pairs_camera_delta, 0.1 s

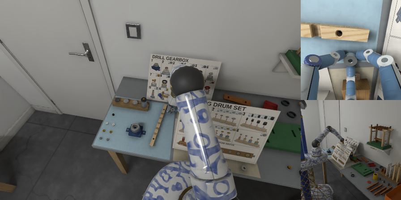R 144 62 931, 0 62 79, 70 -56 44, 26, tips 0 -22 146, 17 10 147, -19 11 146. Base. Camera 780, 0 -63 -78

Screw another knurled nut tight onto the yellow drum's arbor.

grip=-17 thumb thumb_x=+0 thumb_y=-1 thumb_z=+0 index index_x=+1 index_y=+0 index_z=+0 middle middle_x=+5 middle_y=-2 middle_z=+0 | base forward=+0 left=+0 turn_left=+0.0
